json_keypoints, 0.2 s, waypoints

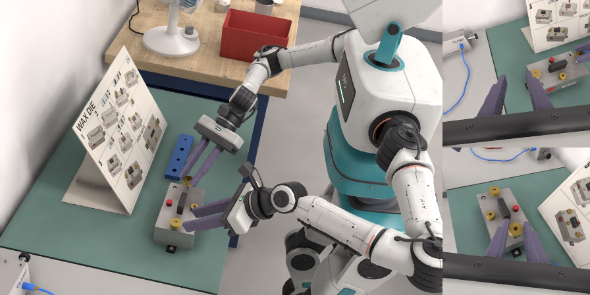R 508 101 104, 47 60 -65, 79 -61 0, 29. L 486 314 174, 72 -26 -64, -34 -94 -1, 40. Base. Camera 513 1241 1150, -5 -77 -63, -99 -3 13
{"right": {"points": [451.7, 28.9, 181.3, 488.3, 116.2, 103.6, 527.1, 86.1, 103.6]}, "left": {"points": [399.6, 345.4, 251.5, 475.6, 286.1, 173.9, 496.2, 342.5, 174.3]}, "base": [0.0, 0.0, 0.000]}

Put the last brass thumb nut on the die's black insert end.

{"right": {"points": [451.5, 27.5, 177.2, 499.5, 106.0, 99.6, 515.7, 93.5, 99.6]}, "left": {"points": [399.5, 345.4, 251.5, 475.5, 286.2, 174.0, 496.1, 342.5, 174.3]}, "base": [0.1, 0.0, 0.000]}
